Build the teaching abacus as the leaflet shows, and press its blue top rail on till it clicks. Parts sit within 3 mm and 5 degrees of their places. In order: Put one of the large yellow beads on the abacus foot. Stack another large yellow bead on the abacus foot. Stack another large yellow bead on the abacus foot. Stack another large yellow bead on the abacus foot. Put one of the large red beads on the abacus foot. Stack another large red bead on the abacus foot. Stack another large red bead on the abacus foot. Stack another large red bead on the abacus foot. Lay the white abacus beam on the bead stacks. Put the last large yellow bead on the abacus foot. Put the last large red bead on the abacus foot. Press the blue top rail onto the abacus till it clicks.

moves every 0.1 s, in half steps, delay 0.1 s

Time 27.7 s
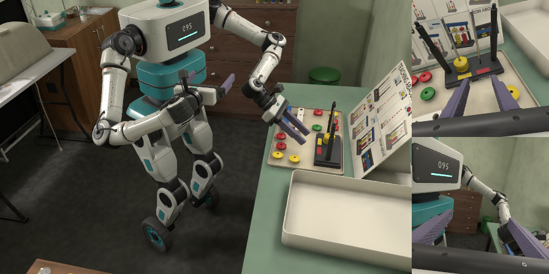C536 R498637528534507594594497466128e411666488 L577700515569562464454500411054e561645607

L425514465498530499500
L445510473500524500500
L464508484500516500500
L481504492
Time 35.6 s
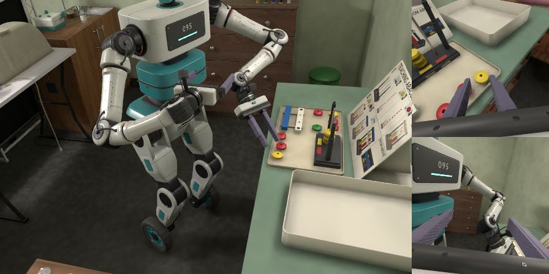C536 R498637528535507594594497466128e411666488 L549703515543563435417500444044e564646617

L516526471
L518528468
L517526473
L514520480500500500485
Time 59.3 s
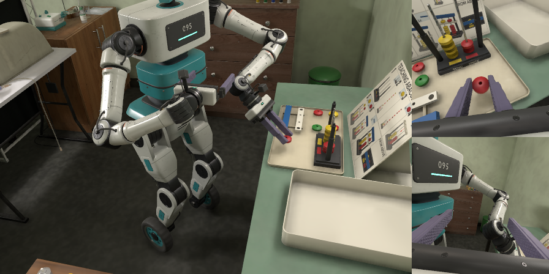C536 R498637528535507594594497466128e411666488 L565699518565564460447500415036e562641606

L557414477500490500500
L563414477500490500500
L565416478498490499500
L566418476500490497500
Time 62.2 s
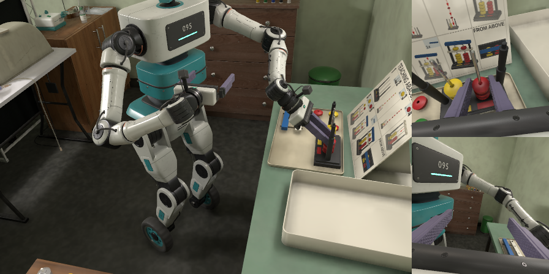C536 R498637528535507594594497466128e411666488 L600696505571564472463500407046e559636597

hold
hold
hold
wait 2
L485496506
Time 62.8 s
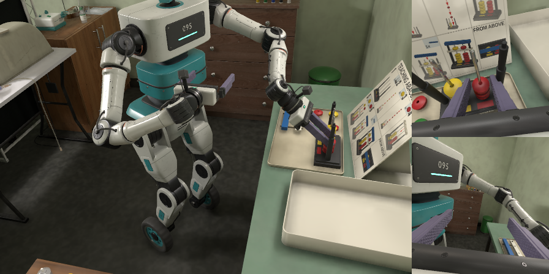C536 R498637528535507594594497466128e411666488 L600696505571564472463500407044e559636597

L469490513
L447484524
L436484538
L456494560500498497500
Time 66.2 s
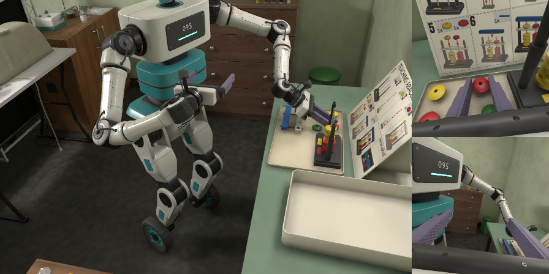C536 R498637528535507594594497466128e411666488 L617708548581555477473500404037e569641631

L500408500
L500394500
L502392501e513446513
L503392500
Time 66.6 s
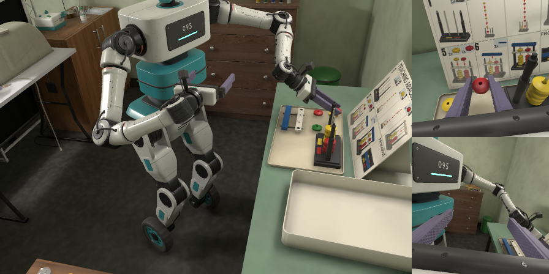C536 R498637528534507594594497466128e411666488 L617688548580555477472499404037e571633635

L499396494
L491406477
L480422452501502498500
L471456425501506498500
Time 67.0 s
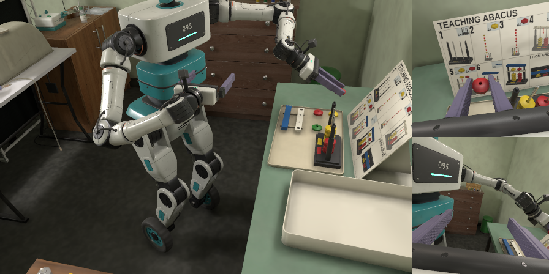C536 R498637528534507594594497466128e412666488 L616667544580555477472500404037e573622635

L463488406500508500500
L460504397500508500500
L457506398498508499500e475502407
L457506401498508499500e470500411
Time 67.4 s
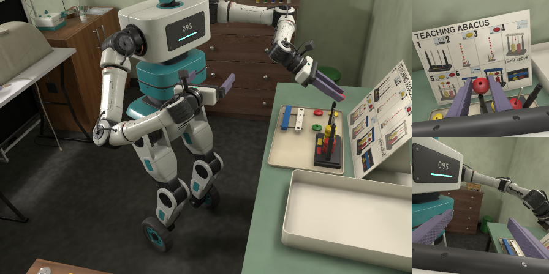C536 R498637528534507594594497466128e411666487 L608664524579555473467501405037e571621618

L462506407498508499500
L471506428499506502500
L481504454499504502500
L491502480
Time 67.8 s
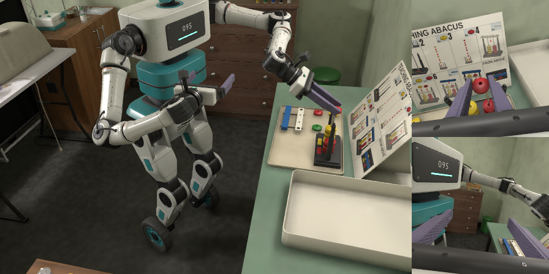C536 R498638528534507594594497466128e411666488 L601665506578555470464500407037e564621601

hold
hold
L500508500
L498518499
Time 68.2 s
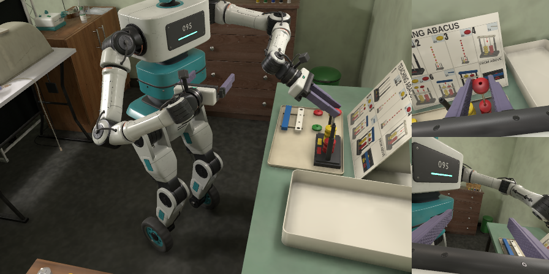C536 R498637528535507594594497466128e411666488 L600665505578555469463500407037e563622599

L500526500
L502530501
L500548500
L498564499
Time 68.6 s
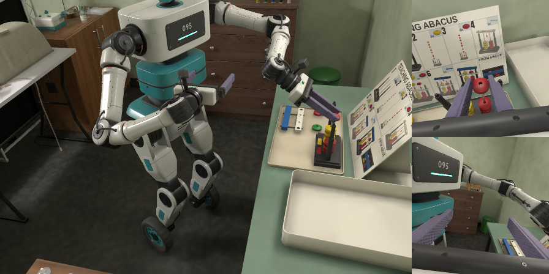C536 R498637528535507594594497466128e411666488 L600671505578555469463500407037e563624599

L500574500
L500576500
L500560500500502500500
L500538500500502500510
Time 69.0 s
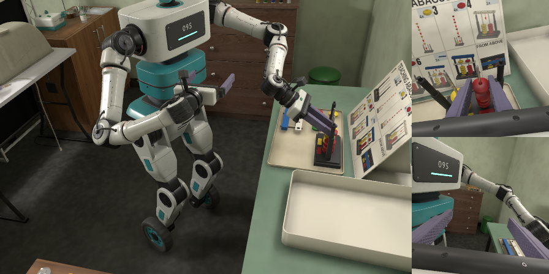C536 R498637528535507594594497466128e411666488 L600687505578555469463500407036e560632598

L500518500500500500508
L500508500
hold
hold
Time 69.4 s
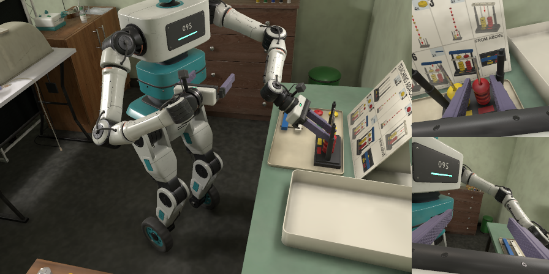C536 R498637528535507594594497466128e411666488 L600691505578554469463500407046e559635597

hold
L500500500
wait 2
L485496506
L470492514
L456488526500502500500
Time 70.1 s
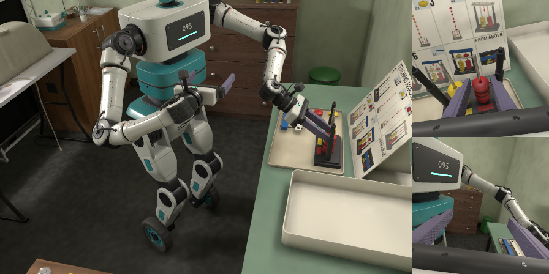C536 R498637528535507594594497466128e411666488 L598690505578555469463500407044e559635598

L451490535500506500500e520490529
L465498543500518500500
L485508547500530500500
L498512550500534500500
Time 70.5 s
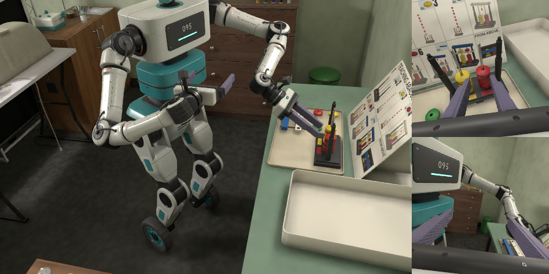C536 R498637527535507594594497466128e411666488 L589689514574554461454500411044e564633605

L501514550500536500500
L501514550500536500500
L501514550502536501495
L501514550502536501500
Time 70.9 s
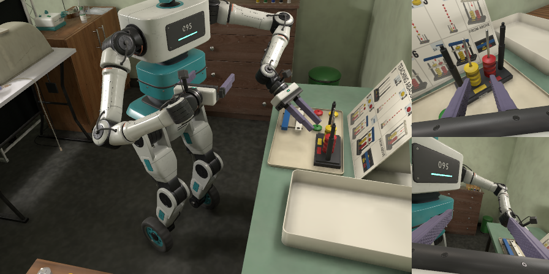C536 R498637528535507594594497466128e411666488 L589692525561554443432500427044e571631627

L500514551500536500500
L498514553500536500500
L498514553500536500500
L498514550500538500500
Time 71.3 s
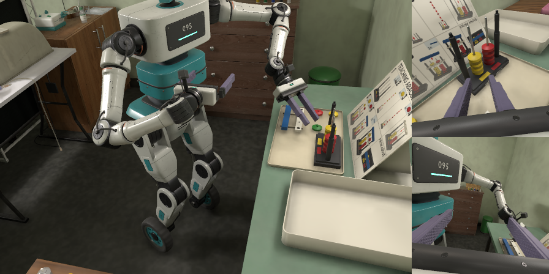C536 R498637528535507594594497466128e411666488 L589695536544554428415500448039e572627649

L497512552500538500500
L498512553500536500500
L497514554500536503500
L497514554500536503500
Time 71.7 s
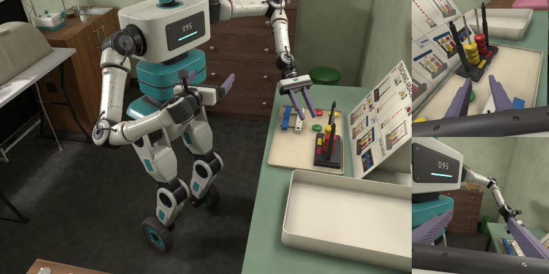C536 R498637528535507594594497466128e411666488 L589698547523555419404501474039e568623665

L497512554500536500500
L495514553500536500500
L496514556500536500500
L497514557500538500500
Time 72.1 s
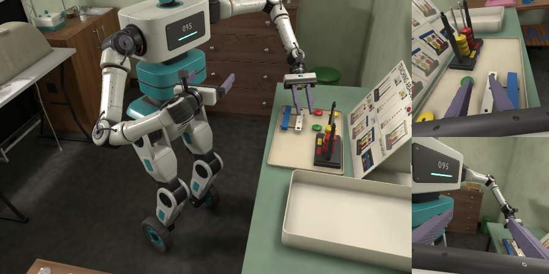C536 R498637528535507594594497466128e411666488 L588701560500554416400500500039e565619672

L496512556502536501500
L495512547502530501500e497512503
L497508536500524500500
L496506520
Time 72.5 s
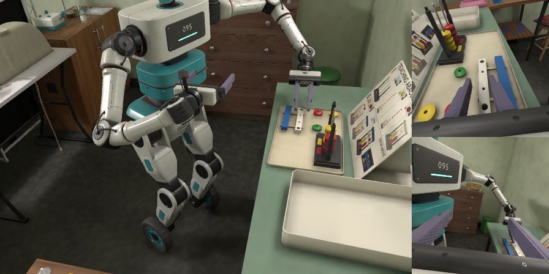C536 R498638528535507594594497466128e412667487 L587703571480555419403500525039e565620673

L499500504500504500500
hold
hold
hold
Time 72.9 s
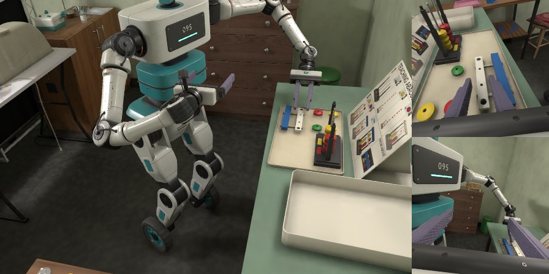C536 R498637528535507594594497466128e412667487 L587703573477555420404500528039e565621673

hold
hold
L500500497
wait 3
L496508489
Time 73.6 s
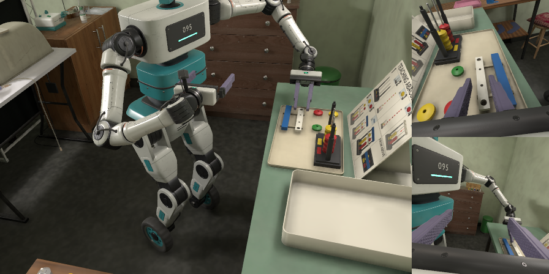C536 R498637528535507594594497466128e412667487 L587703572477555420404500528039e565621673

L492516475
L489522466
L489526463
L491524467
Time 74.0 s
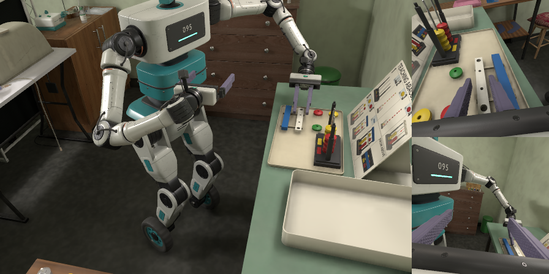C536 R498637528535507594594497466128e412667487 L586706568476555420404500528039e566623669

L495516475500498500475
L496510486
L497504495500500500500
hold
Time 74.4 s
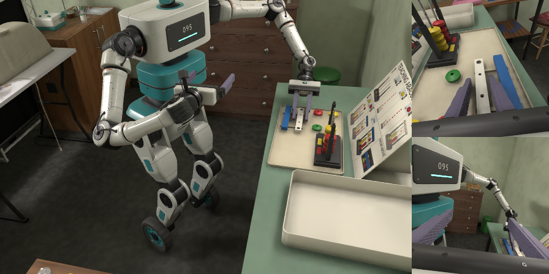C536 R498637528535507594594497466128e412667487 L584710562477555419404500528039e568625665

L500500500
hold
hold
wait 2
L498484493
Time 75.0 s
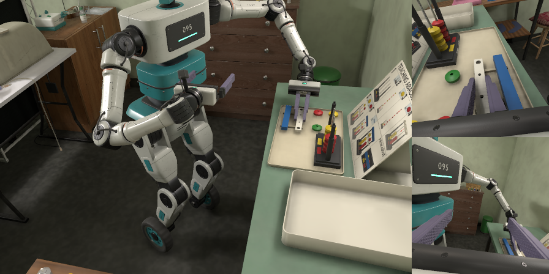C536 R498637528535507594594497466128e412667487 L584710562477555420404500528023e568625664

L497466485
L496440471
L494420457e505456494
L499418438e513454472
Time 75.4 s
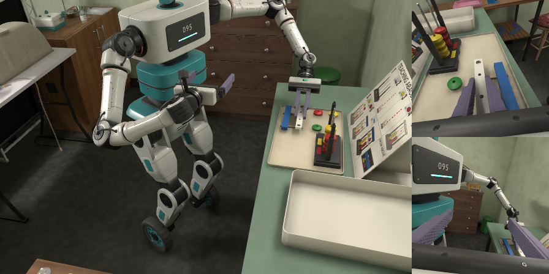C536 R498637528534507594594497466128e412667487 L583703558477555419404500528023e568622665

L504426423e515460453
L508434414e517464439
L511436411
L511438411
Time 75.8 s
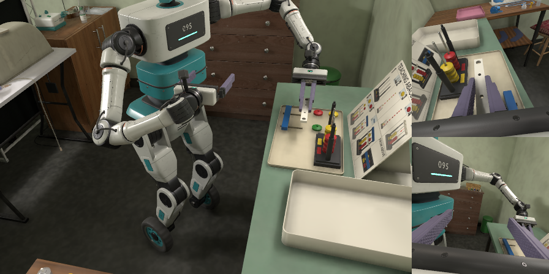C536 R498637528535507594594497466128e411666488 L584687542476555420404500528023e571613656

L511438411
L510440412
L509442417
L505456437
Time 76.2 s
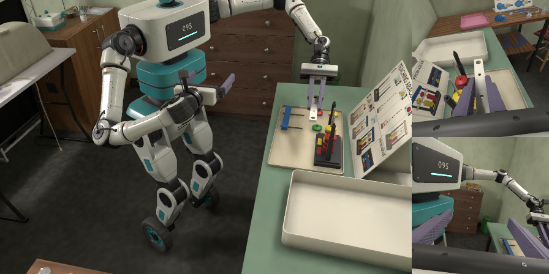C536 R498637528534507594594497466128e411666488 L586673523476555420404500528023e573606640

L502470460
L502486481
hold
hold
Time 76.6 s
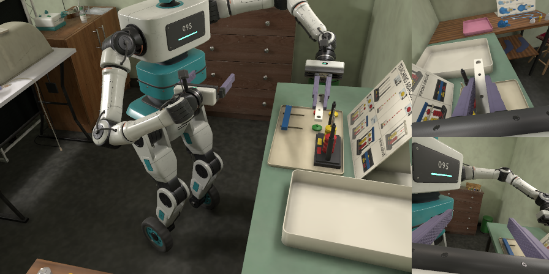C536 R498637528534507594594497466128e411666488 L587666513477555420404500528023e572603631

hold
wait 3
L500500503
hold
hold
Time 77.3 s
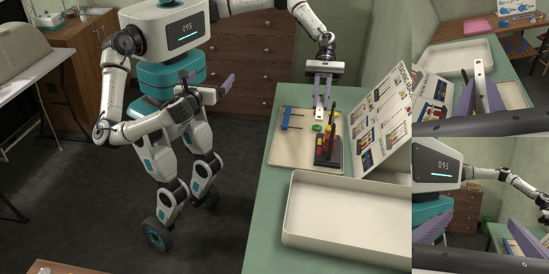C536 R498637528535507594594497466128e411666488 L587666513477555420404500528023e572604631

L500500500
hold
L507500498
L521500494
L533502488
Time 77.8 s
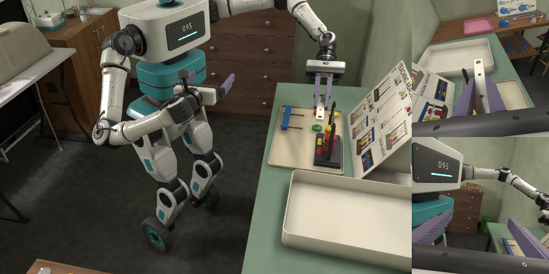C536 R498637528535507594594497466128e411666488 L588666513477555420404500528023e572604631

L547502484
L548502485
L534504489498498499500
L518506494
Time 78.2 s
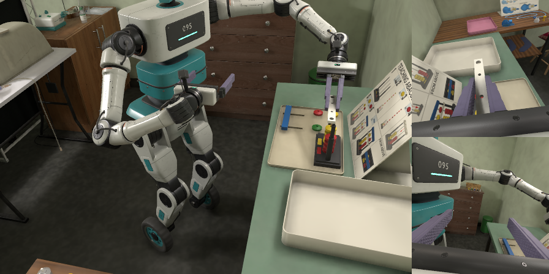C536 R498637528535507594594497466128e411666488 L597667510476555420404500528023e572608624

L507510498
L501510498
L500512500
L500512500
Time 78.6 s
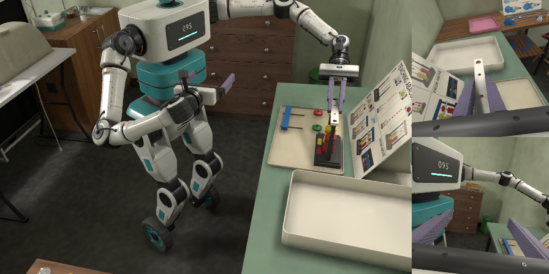C536 R498637528535507594594497466128e411666488 L599669510477554419404501527023e572610622

L500508500
L500504500
hold
hold
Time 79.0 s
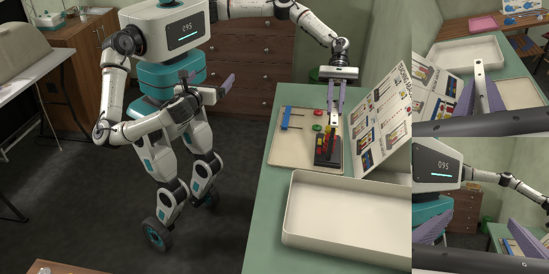C536 R498637528535507594594497466128e411666488 L599671510477554419404501527023e572612622

L500500500
hold
L500504500
L500514500e499500492
L500530500e499510489
Re500502500 L500546500e499528489
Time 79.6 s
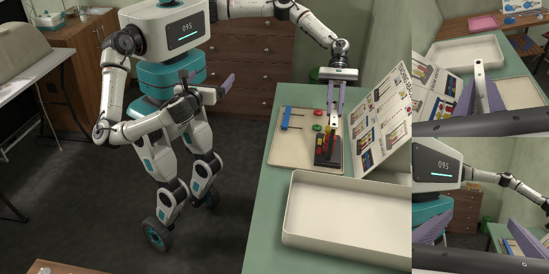C536 R498637528535507594594497466128e411666488 L599673510477554419404501528023e572612621

L500552500
L500538500
L500522500500500500513
L500510500
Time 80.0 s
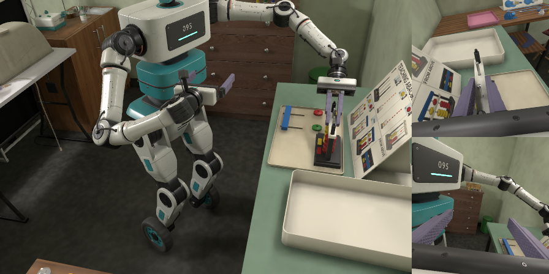C536 R498637528535507594594497466128e411666488 L599682510477554419404501528023e571618620

L500504500
hold
hold
hold
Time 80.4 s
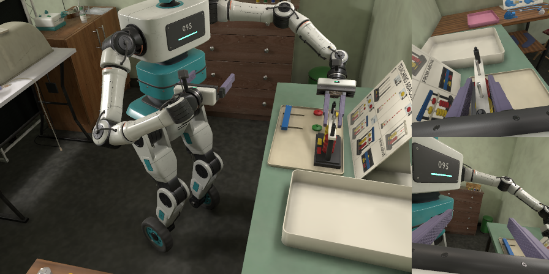C536 R498637528535507594594497466128e411666488 L599683510477554419404501528036e571619619

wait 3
L502486507
L506466518
L510438532
L512422549
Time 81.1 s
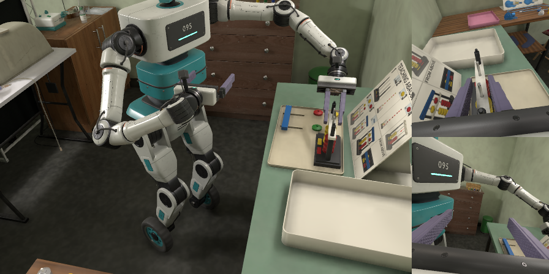C536 R498637528535507594594497466128e411666488 L600680511477554419404501527036e572616622

L518436569502496501500
L523466586504490501500
L526510591504482501500
L526546591504476501507
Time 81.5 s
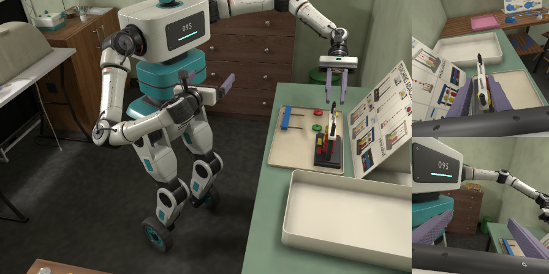C536 R498637528535507594594497466128e411666488 L603667526481555419403500523036e573606637

L528564590504474501500
L526564588504474501500
L525566590504474501500e485526573
L528564590506474499504e481526567
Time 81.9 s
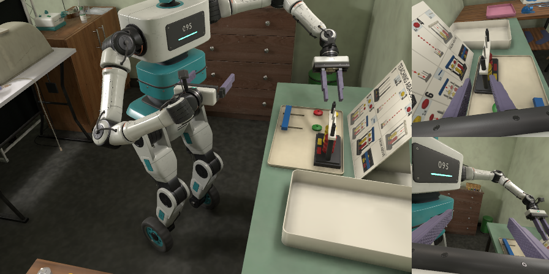C536 R498637528535507594594497466128e411666488 L609679545496558418400499504043e571609656

L528564590506474499500
L526564588504474501500
L525564590504474501500
L524560584506476499500
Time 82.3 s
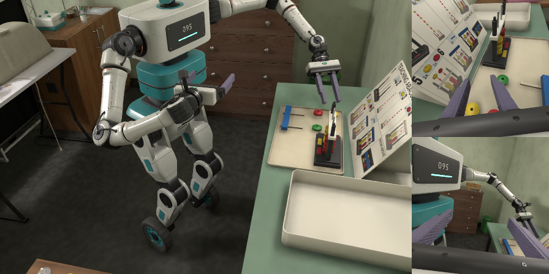C536 R498637528535507594594497466128e412667487 L615693565512560421401499484047e567614669

L519546565504482501500
L513530541503488500500
L506514521503494500500
hold
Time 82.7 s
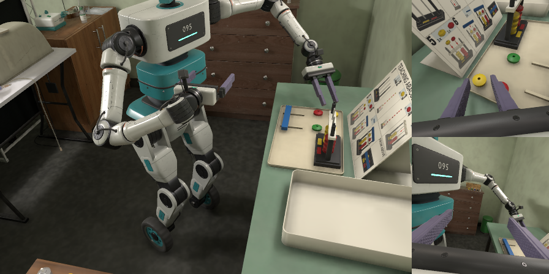C536 R498637528535507594594497466128e412667487 L619703579523562425405500470047e563618677

hold
L500500500500500500500
L500500500
L500502497
L504508488
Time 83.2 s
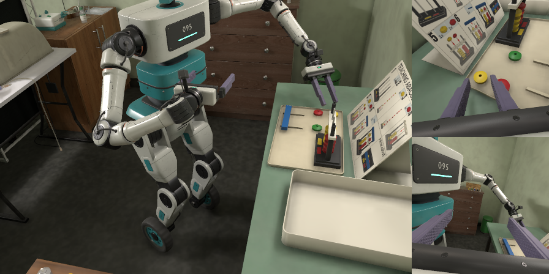C536 R498637528535507594594497466128e412667487 L619703580524563426405500469047e563618677

L508516478
L511524470
L512528466
L510526469
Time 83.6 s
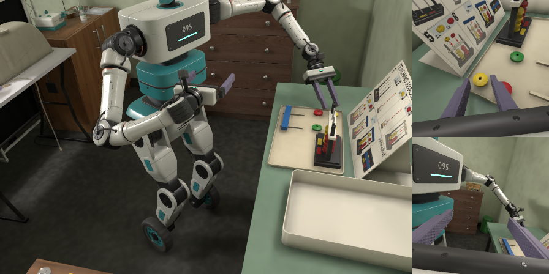C536 R498637528535507594594497466128e412667487 L621706576524563426405500470047e565620672

L507520475500498500482
L504510485
L501504496
hold
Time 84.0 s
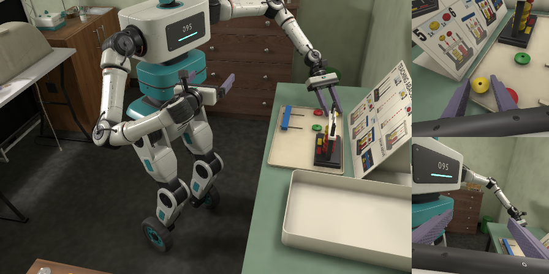C536 R498637528535507594594497466128e412667487 L622711571524563426405500469047e567624667

L500500500
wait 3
L500500500500500500490
hold
hold
L500484500500502500500
L500464500500504500500
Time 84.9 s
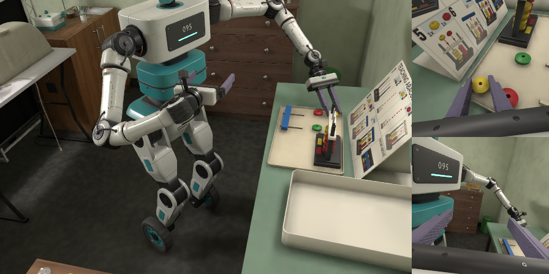C536 R498637528535507594594497466128e412667487 L622711571524563426405500469036e567624667

L497436500500508500500
L497412497500512500500
L494398492500514500500
L491396482500514500500e492464516
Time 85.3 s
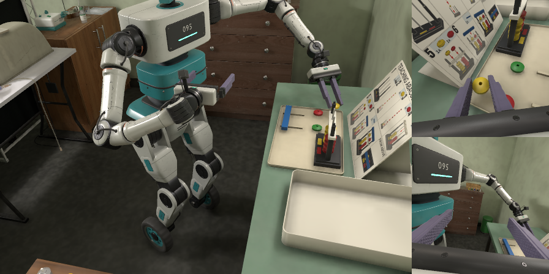C536 R498637528534507594594497466128e412667487 L622698570520563425403500474036e567616669

L485404465500514500500e498484506
L478414448500516500500e504484488
L472428430500518500500
L467440417500520500500
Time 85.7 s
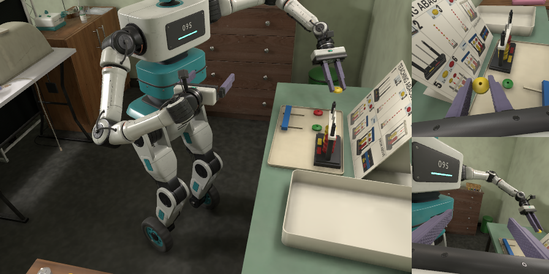C536 R498637528535507594594497466128e411666488 L619677563512563423401500485036e566610670

L465454407499520502500
L465466404499520502500
L463476403500516500500
L462484402498512499500
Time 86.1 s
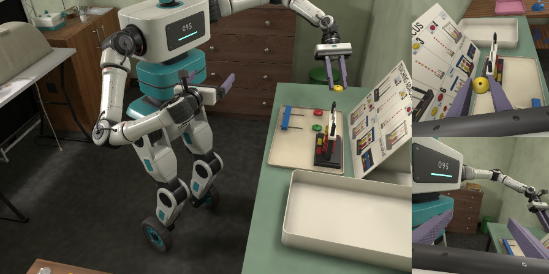C536 R498637528534507594594497466128e411666488 L611666544500563422400500500036e571606657

L464494401498506499500
L469504408498502499500e504490426
L476506431500502500500
L486504457
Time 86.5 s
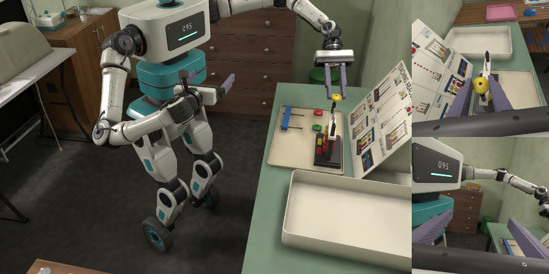C536 R498637528534507594594497466128e411666488 L604665523495563422400500506036e573604640

L492502481
hold
L500500500
hold
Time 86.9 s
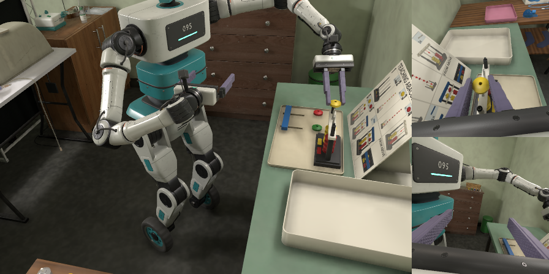C536 R498637528535507594594497466128e411666488 L601665517495563422400500507036e573604634

hold
L500508500
L501516498
L501522498
L500526500
